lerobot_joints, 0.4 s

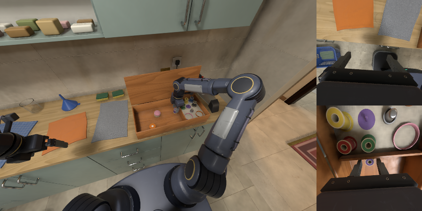R joints 32 37 35 93 -46 64 113, 491 -288 52, 0 0 -100, -100 1 0, 43. L joints -29 -23 -33 115 -33 70 1, 315 362 221, 26 0 -97, 0 -100 0, 110. Torso joints 505. Base. Head -16 49. Camera 47 -22 656, 63 -19 -75, -28 -96 0
{"right_j1.pos": 31.6, "right_j2.pos": 36.5, "right_j3.pos": 35.0, "right_j4.pos": 93.4, "right_j5.pos": -45.8, "right_j6.pos": 63.5, "right_j7.pos": 112.6, "right_grip.pos": 39, "left_j1.pos": -28.8, "left_j2.pos": -22.7, "left_j3.pos": -33.1, "left_j4.pos": 115.0, "left_j5.pos": -32.5, "left_j6.pos": 69.6, "left_j7.pos": 1.2, "left_grip.pos": 100, "t1.pos": 505.1, "forward.pos": 0.0, "left.pos": 0.0, "turn_left.pos": 0.0, "pan.pos": -16.4, "tilt.pos": 48.6}

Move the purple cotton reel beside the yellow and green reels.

{"right_j1.pos": 32.4, "right_j2.pos": 38.2, "right_j3.pos": 35.6, "right_j4.pos": 94.0, "right_j5.pos": -47.8, "right_j6.pos": 62.3, "right_j7.pos": 114.0, "right_grip.pos": 36, "left_j1.pos": -28.8, "left_j2.pos": -22.7, "left_j3.pos": -33.2, "left_j4.pos": 115.1, "left_j5.pos": -32.5, "left_j6.pos": 69.4, "left_j7.pos": 1.2, "left_grip.pos": 100, "t1.pos": 506.1, "forward.pos": 0.1, "left.pos": 0.0, "turn_left.pos": 0.0, "pan.pos": -16.4, "tilt.pos": 48.6}
